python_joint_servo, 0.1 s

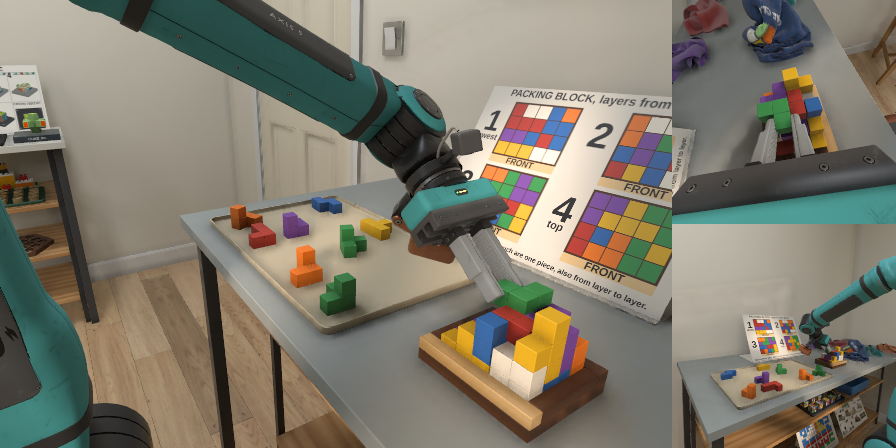R joints 19 -13 131 -54 70 -70, 410 -300 91, -20 -74 -64, -97 26 0, 20. Camera -19 -463 321, 68 64 -35, 68 -73 0
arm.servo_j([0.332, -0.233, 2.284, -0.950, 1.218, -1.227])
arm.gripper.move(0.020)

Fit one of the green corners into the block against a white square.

arm.servo_j([0.333, -0.227, 2.293, -0.956, 1.208, -1.215])
arm.gripper.move(0.000)
